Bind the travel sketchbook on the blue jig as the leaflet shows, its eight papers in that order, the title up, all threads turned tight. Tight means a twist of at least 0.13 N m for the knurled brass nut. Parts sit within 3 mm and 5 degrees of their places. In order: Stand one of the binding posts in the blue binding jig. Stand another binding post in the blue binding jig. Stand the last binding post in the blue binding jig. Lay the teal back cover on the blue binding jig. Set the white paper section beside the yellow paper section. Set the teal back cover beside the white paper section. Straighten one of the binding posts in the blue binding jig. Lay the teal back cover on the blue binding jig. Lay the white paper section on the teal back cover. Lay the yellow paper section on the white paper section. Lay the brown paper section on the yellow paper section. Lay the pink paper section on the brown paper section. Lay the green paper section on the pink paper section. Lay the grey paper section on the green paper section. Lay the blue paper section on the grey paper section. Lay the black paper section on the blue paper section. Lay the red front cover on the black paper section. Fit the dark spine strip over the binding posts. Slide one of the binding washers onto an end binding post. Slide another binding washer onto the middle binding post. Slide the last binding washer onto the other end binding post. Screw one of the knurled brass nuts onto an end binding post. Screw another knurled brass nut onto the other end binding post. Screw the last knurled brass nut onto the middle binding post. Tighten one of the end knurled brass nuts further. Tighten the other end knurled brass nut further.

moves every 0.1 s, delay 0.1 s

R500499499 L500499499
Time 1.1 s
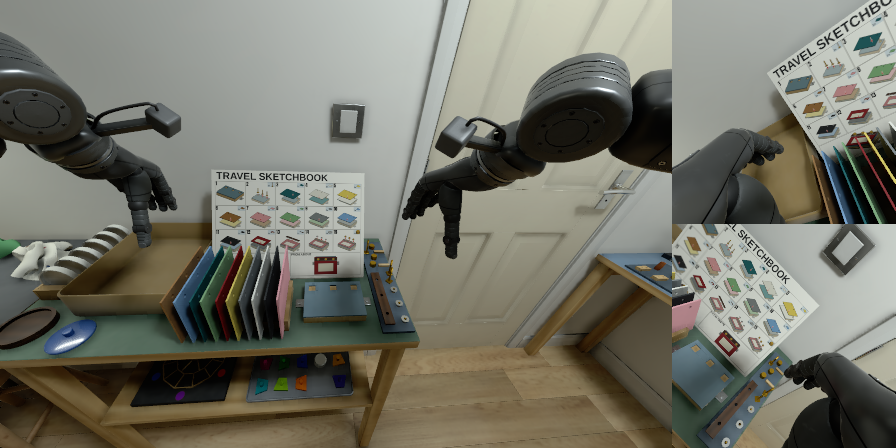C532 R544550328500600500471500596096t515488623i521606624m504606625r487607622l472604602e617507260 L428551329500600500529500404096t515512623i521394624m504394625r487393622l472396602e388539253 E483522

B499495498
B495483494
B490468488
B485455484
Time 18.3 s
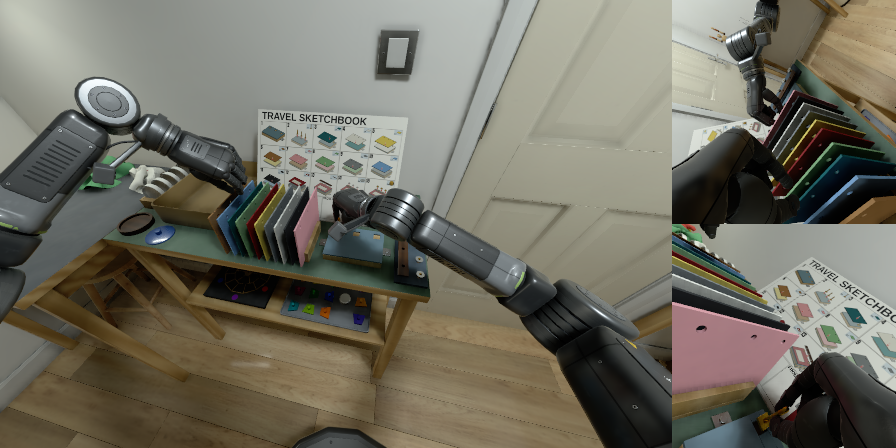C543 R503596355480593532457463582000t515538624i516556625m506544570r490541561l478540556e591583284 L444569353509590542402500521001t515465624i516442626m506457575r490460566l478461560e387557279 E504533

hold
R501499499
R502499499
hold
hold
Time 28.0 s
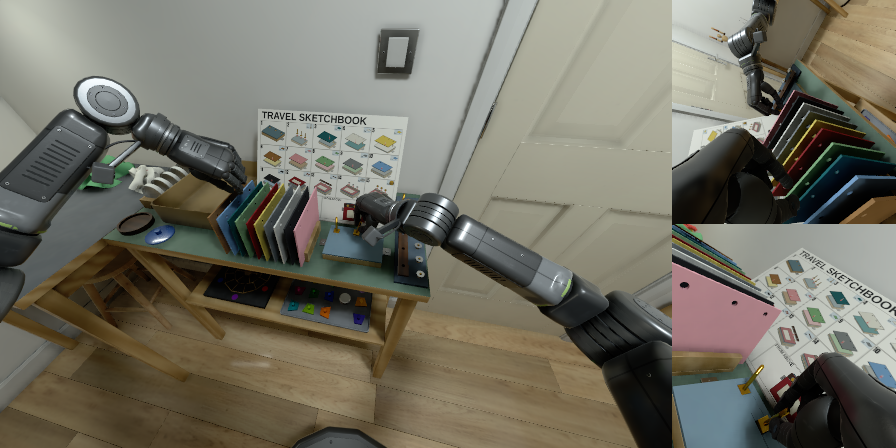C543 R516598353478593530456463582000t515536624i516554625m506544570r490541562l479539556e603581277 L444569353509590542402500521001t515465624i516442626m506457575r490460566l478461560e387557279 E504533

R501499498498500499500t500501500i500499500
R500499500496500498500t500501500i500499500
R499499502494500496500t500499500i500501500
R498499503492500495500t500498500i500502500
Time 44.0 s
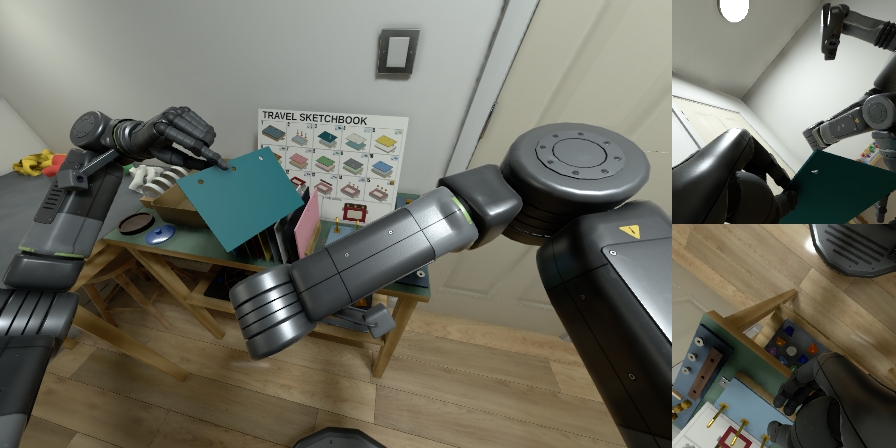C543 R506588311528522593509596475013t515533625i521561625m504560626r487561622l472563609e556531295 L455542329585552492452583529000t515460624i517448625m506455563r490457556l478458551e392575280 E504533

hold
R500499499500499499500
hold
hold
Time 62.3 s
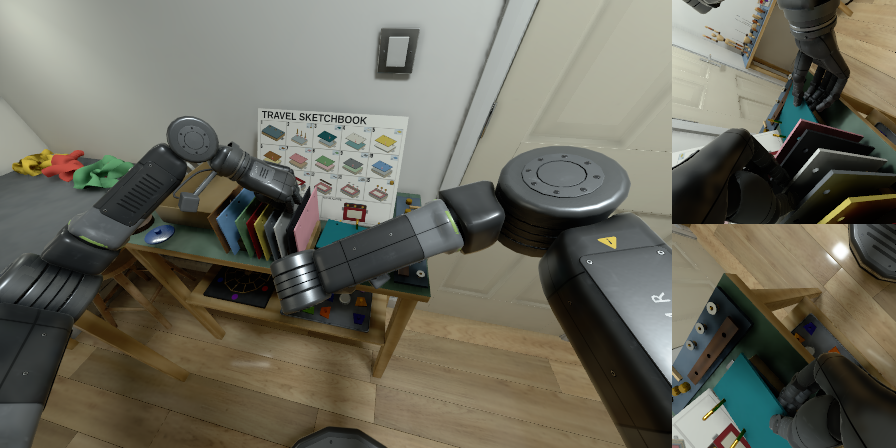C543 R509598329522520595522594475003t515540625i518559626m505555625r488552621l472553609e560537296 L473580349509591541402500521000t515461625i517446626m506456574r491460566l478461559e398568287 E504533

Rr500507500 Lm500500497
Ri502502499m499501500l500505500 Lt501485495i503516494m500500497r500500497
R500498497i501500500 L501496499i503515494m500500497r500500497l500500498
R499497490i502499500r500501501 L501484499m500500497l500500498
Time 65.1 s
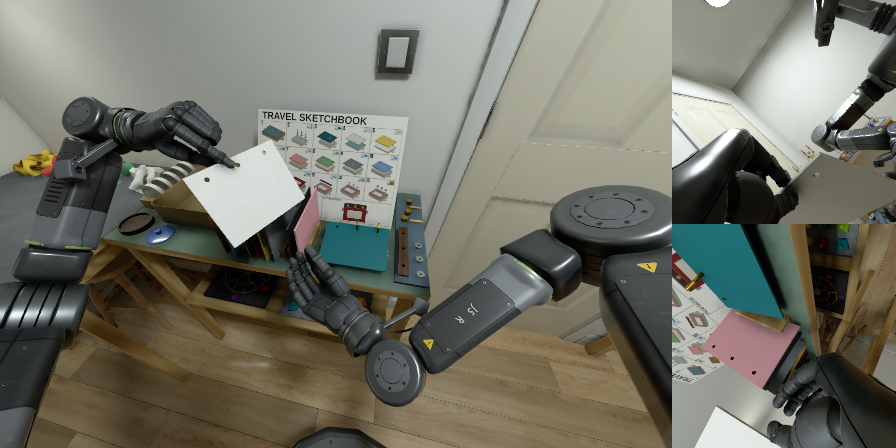C543 R488578313447444564461583540013t515533625i521560625m504560625r488561622l472563609e584548293 L457541330582557496446579531000t516461624i518448626m507455562r490457556l478458551e395576282 E504533

R486487503512485508500 L499499496
R484483506509489506500
R484481508505494503500
R489485505
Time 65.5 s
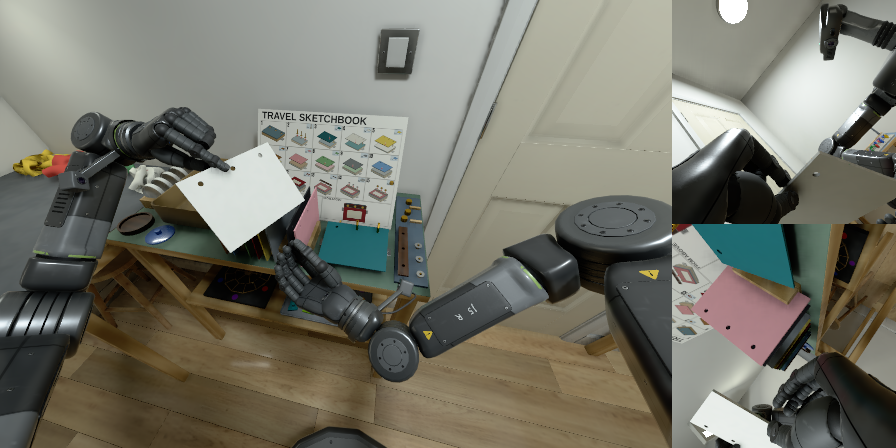C543 R483573313444430545445572543013t515533625i521560625m504560625r488561622l472563609e586550293 L455542329585552492452583530000t516461624i518448626m507455562r490457556l478458551e395579281 E504533

hold
hold
hold
hold
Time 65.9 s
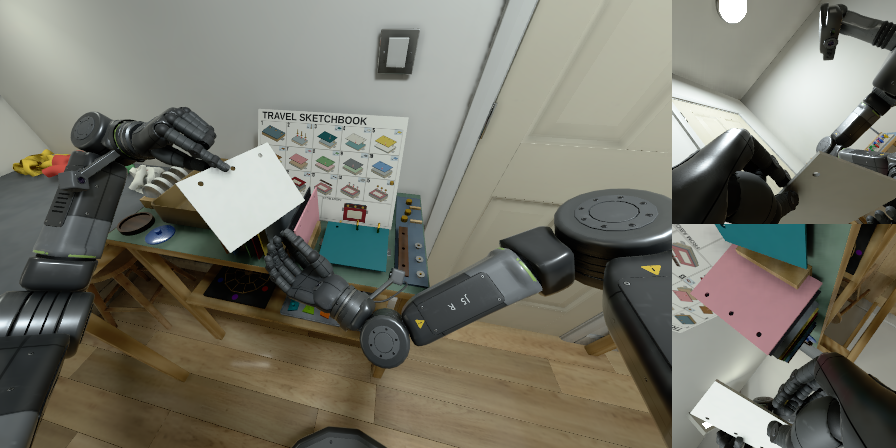C543 R480570315443429543444571543013t515533625i521560625m504560625r488561622l472563609e585548293 L455542329585552492452583530000t516461624i518448626m507455562r490457556l478458551e395578281 E504533

R493499503504501503500e488505504
R486498506507502505500 Le503503502
R482495508507502505500 Lt505486495
R485490508505502503500
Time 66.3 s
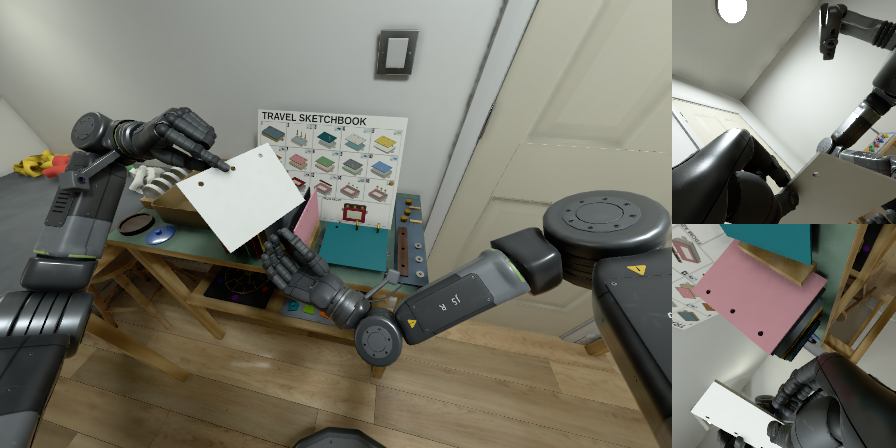C543 R477570316446426540442567546013t515533625i521560625m504560625r488561622l472563609e581550294 L455542329585552492452583530000t516461624i518448626m507455562r490457556l478458551e395579281 E504533

R489486506
R492486505e496499501
R496491502e500501500
R499496501
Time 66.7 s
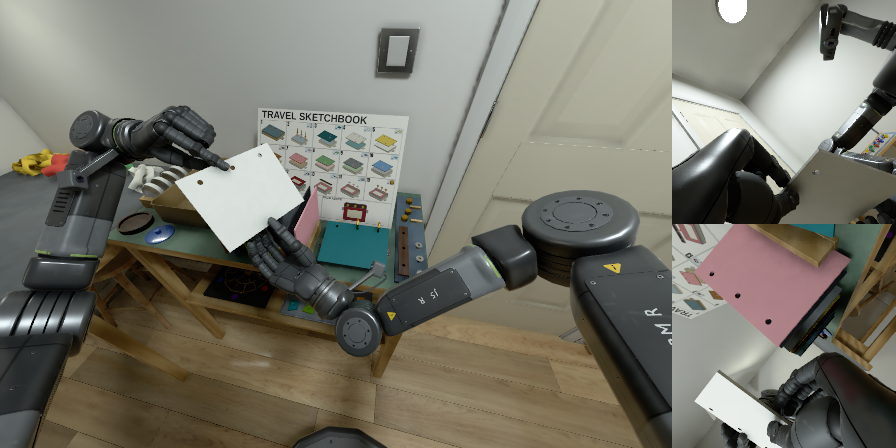C543 R472565319449423538441563550013t515533625i521560625m504560625r488561622l472563609e577550295 L456541329585552492452583530000t517461624i518448626m507455562r490457556l478458551e396579281 E504533

hold
Rt500503500i500498500m500497500r500496500l500497500
Rt500506500i500496500m500495500r500494500l500495500
Ri500495500m500495500r500494500l500495500
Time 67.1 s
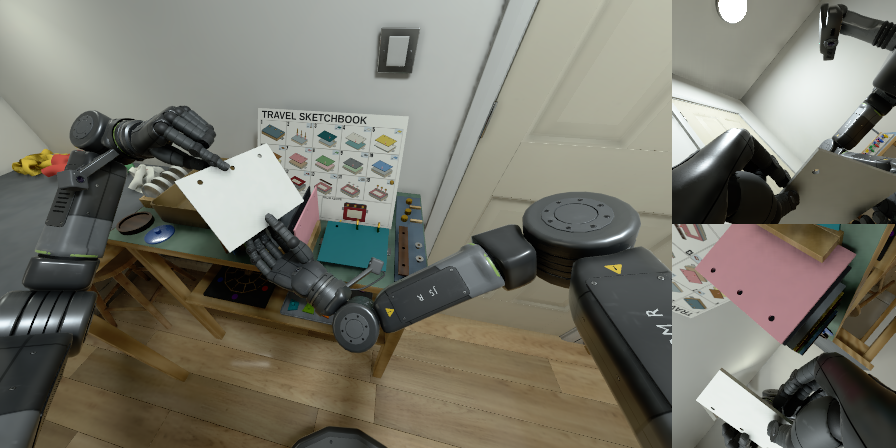C543 R472564319449423538441564550010t515534625i521560625m504559626r488559622l472561609e577551295 L456541329585552492452583530000t517461624i518448626m507455562r490457556l478458551e396579281 E504533

Rt500505500i500495500m500494500r500494499l500495500
Rt500505500i500495500m500494500r500495499l500495500
Rt500501500i500495500
Rt500508498i500497499m500498499r500496500l501495500
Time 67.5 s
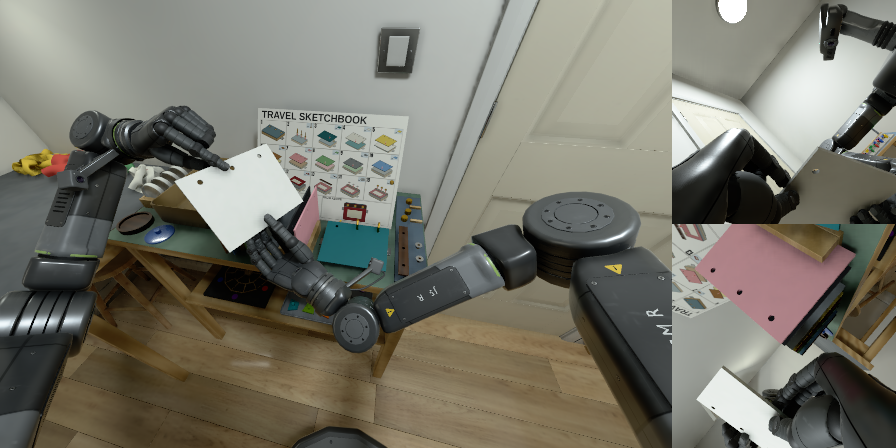C543 R472564319449423538441564550001t515538625i521554626m504553626r488552621l472555609e577551295 L456541329585552492452583530000t517461624i518448626m507455562r490457556l478458551e396579281 E504533

Rt502520492i499493496m501496497
Rt503530486i499488494m501494496
Rt503530485i499485493m501493496r501496498
Ri498483493m500491496r501495498l500499500 Lt503489496i500512495
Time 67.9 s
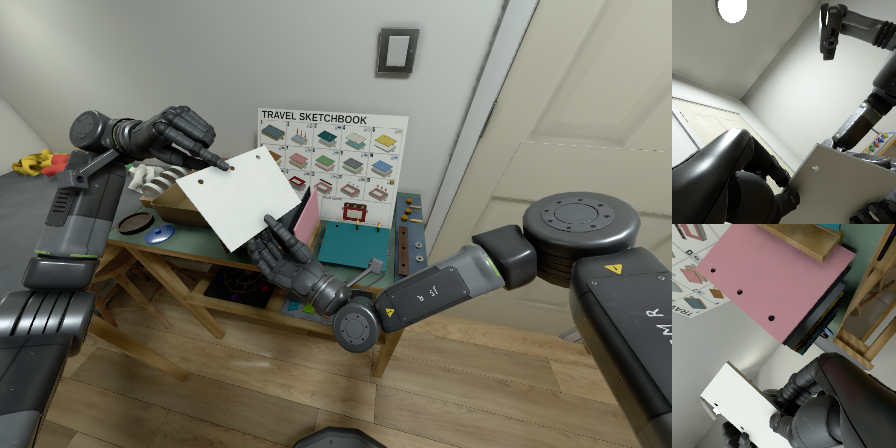C543 R472564319449423538441564550000t516541624i522555625m504553626r487550622l473551609e577551295 L456541329585552492452583530000t517461624i518448626m507455562r490457556l478458551e396579281 E504533

Rm500491495 Lt501496499i500504499
Lt500501500i501500500
Rt502527487i502481492r500498499 Lt500501500i501499500
L501499499t500502500i501499500
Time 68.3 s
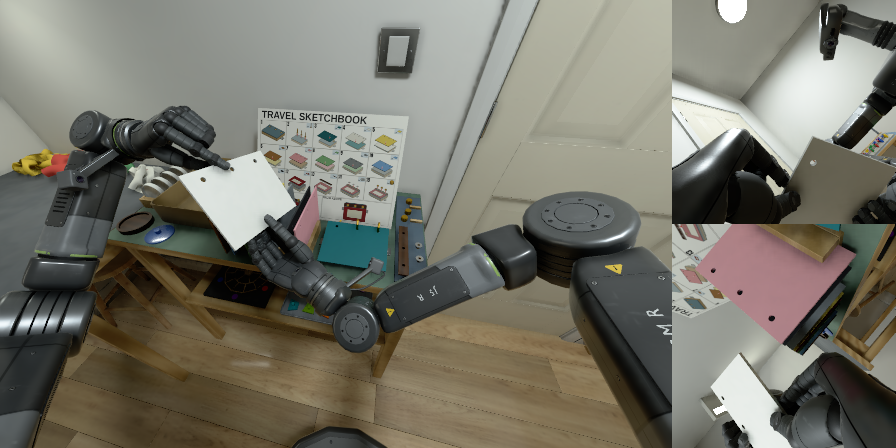C543 R472564319449423538441564550000t516542624i516556626m503551625r488547621l473550609e577551295 L456541329585552492452583530000t517463625i518446626m507455562r490457556l478458551e396579281 E504533

Lt500501499i500496500
R501498499 Lt500502499i500494500
Rt499528486i496483492m502494497 Lt500502499i500493499
Lt500502500i500492499
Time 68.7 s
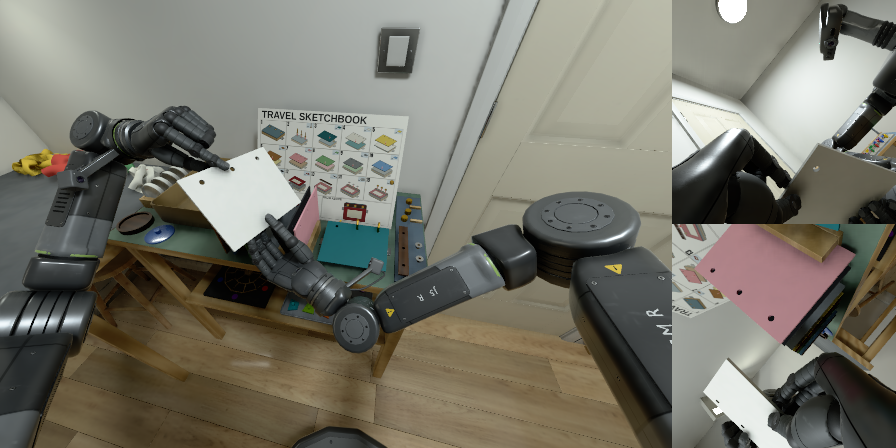C543 R472564319449423538441564550000t518541624i523554626m503551625r488548621l473550609e577551295 L456541329585552492452583530000t517465624i518446626m507455562r490457556l478458551e396579281 E504533

Lt500500501m500501502r500501502l500501502
R502500498t499526487i502481491r500498499 L500498499t499498501i498498500m500501506r500502504
R508508493498503499500 L497492502r501503505l500502505
R515515488496506498500 L493486505m500500506r500501506l500501503
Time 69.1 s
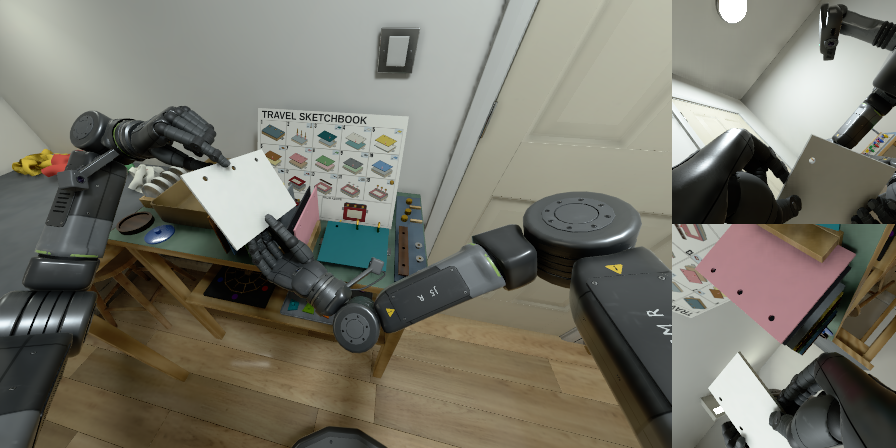C543 R472565319449423538441564550000t518542624i522555626m505552625r487547621l473550609e577551295 L455541329585552492452583530003t516466625i517439626m507456566r490459558l478459553e396579281 E504533

R516512488494511496500t496528487i495484493r501496498 L492483506t499500500i499502500m500500505l500500503
R513503491492515494500t496529486i494486494r502494498 L493485504m500500505r500499503l500500503
R508497492491517493500e490504502 L496490502m500501503r500500502l501500502
R507496492490517492500t497526487i500481491r501497499e488507502 L498496501501500501500m500500502r500500502l501500502
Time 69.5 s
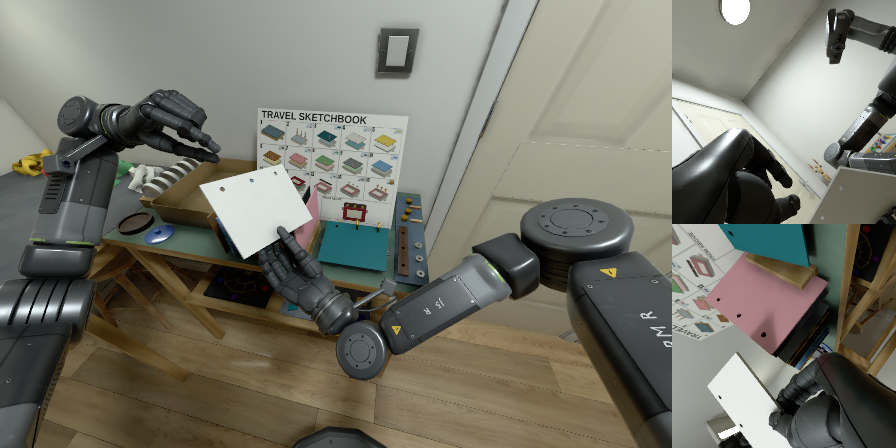C543 R477569316451430552453572552000t518542624i520556626m505551625r488546621l473550609e577553295 L452536331585552492452583530001t515465625i516441626m507456573r490459564l478460558e397575284 E504533

R507497492490517492500 L503503503502498506500l501500501
R509496493489517492500 L506508506505496511500r500500501
R508496493490517493500 L508510509507494515500l500501501
R508495493490517493500 L509512510508493517500
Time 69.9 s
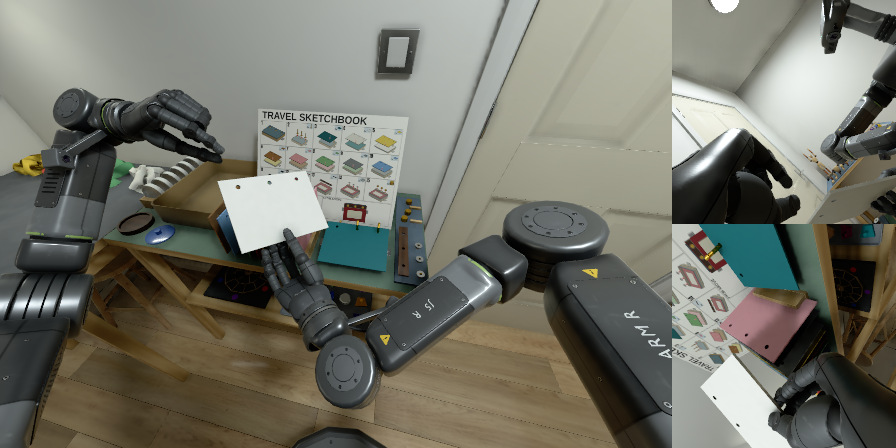C543 R481569314458444571473583549000t518541624i523555626m505551625r488547621l473550609e572555296 L453538334580560497444577531001t515465625i516442626m507456574r490459565l479460559e397573285 E504533

R507496493490517493500t495527487i497483492r501495497 L510513510508493518500
R507496493490517492500 L510513510509492518500
R507496493490518492500e468494501 L509513510509493518500
R506496493490518492500e469486501 L509513510509493518500
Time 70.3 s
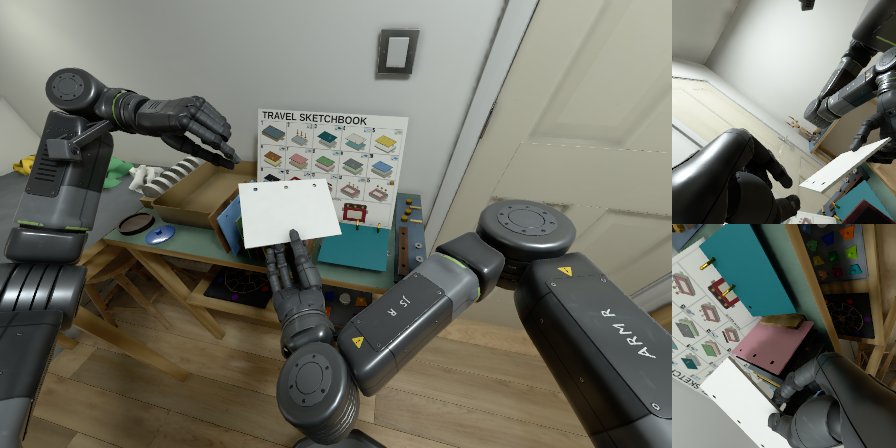C543 R483568313470458586493591542000t518540624i525554625m505551625r488548621l473550609e562555298 L456544339564576511425558532001t515465625i516442626m507456574r490459566l478461560e397568286 E504533

R506495494490517493500i495485493m500495497e468457498 L510513510508493518500
R506495495490517493500e468440493 L510513511508492518500e499488502
R508495495490518493500e469435488 L511514511508493518500
R507496494490518493500e472450486 L510514511509493518500
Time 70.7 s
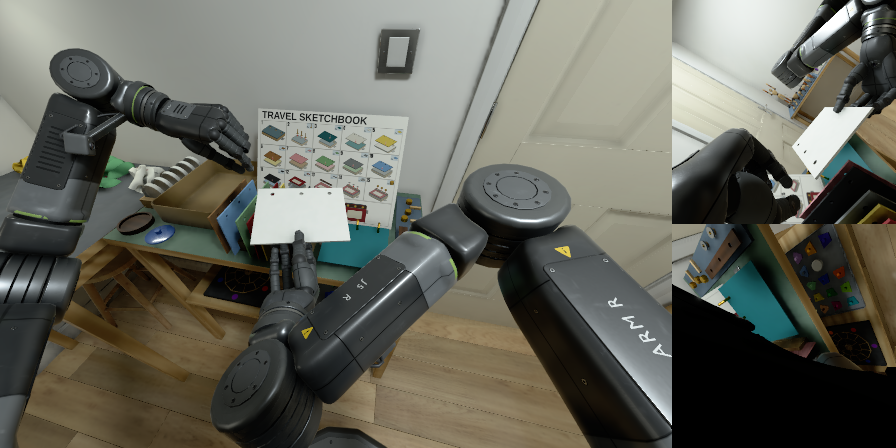C543 R486567311487472595510595530000t518540625i523554625m505551625r488547621l473550609e550542297 L458550344543587524411535530001t515465625i516442626m507456574r490459566l478461560e397564287 E504533

R507497494489517492500e476464486 L511516510509493518500
R507496495489517492500e479471487 L511519510508493518500
R507496495489517492500e482476487 L510526509507494516500
R507497495490518493500t495528486i497484493m500495499r501494497e482481488 L508535507506495513500
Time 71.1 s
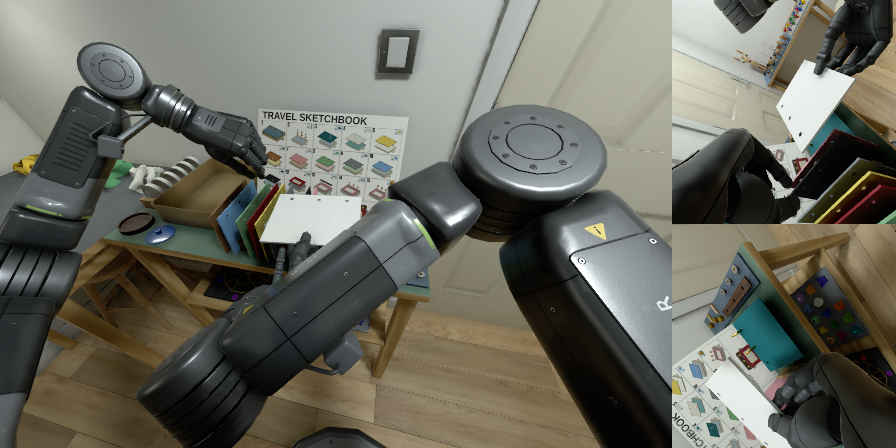C543 R490567310507485599525596512000t517540625i523554625m505551625r488547621l473550609e541526292 L461558349519591537403510524001t515465625i516442626m507456574r490459566l478461560e397561288 E504533

R507498495489517493500e486485490 L505537504504497508500
R509501497489516494500e490488492 L502530501
R515513498487513498500e502501501 L501518499
R522524502486510503500r502493496e516513510 L501506499
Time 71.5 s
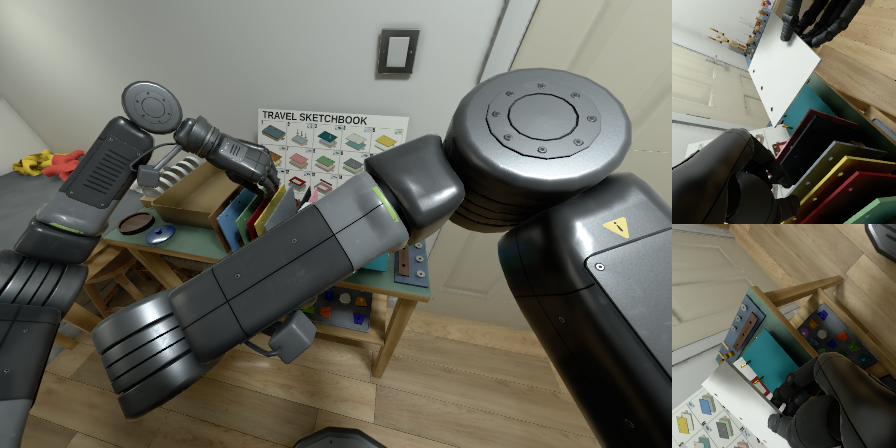C543 R493568308527498596534594492000t517539625i525553625m505551626r488548621l473550609e536519288 L462571351509591541402500521001t515465625i516442626m507456574r490459566l478461560e397565287 E504533

R527536505487504509500e534523517
R528540507491498514500e546534521
R524538505494494514500e546535518
R518530504496494512500
